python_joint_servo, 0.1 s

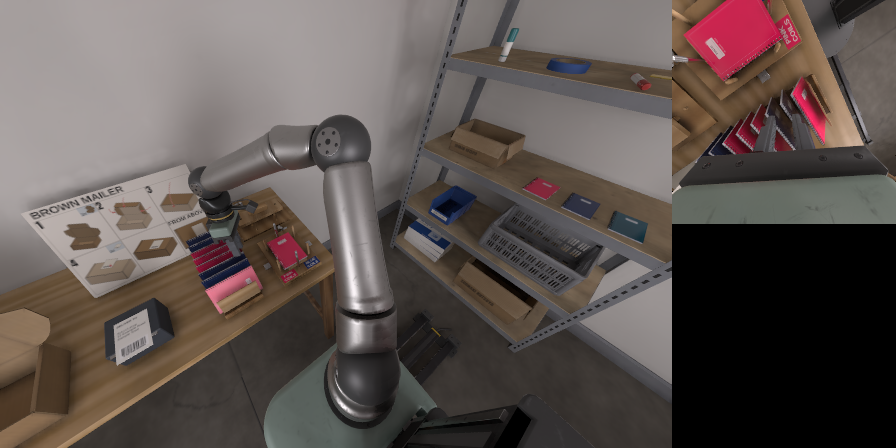R joints 34 40 61 102 -32 68 -25, 508 89 946, -15 4 -99, -87 47 15, 23. Torso joints 477. Base. Camera -4 101 1489, 55 -42 -72, -60 -80 0
arm.servo_j([0.599, 0.702, 1.068, 1.773, -0.553, 1.187, -0.431])
arm.gripper.move(0.023)
torso.move(0.477)
base.move(0.000, 0.000, 0.000)

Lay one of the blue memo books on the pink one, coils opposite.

arm.servo_j([0.512, 0.777, 1.100, 1.702, -0.599, 1.276, -0.622])
